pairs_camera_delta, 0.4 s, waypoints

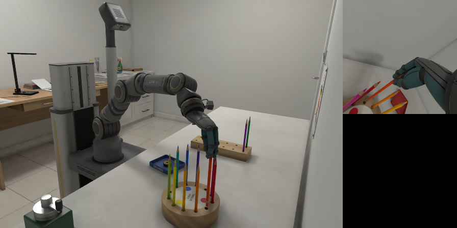R 98 101 620, 10 100 2, 31 -1 -95, 0, tips 12 34 104, 21 45 106, 5 43 105. Base. Camera 1252, 3 -96 -28

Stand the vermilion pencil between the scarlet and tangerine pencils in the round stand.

position x=+0 y=+3 z=+1 rotation rx=-0.1 ry=+0.0 rz=+0.0 thumb thumb_x=+1 thumb_y=+3 thumb_z=-1 index index_x=-1 index_y=-3 index_z=-1 middle middle_x=+0 middle_y=-1 middle_z=-1 | base forward=+0 left=+0 turn_left=+0.0
